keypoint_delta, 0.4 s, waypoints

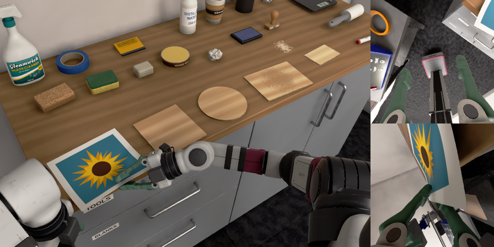R -132 757 519, -91 40 -10, 39 77 -50, 5. L -197 629 272, 0 100 0, 19 0 98, 100. Camera 1687, 3 72 69, 100 -4 0

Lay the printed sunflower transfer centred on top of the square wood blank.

R500492499502504498498496503 L500500500
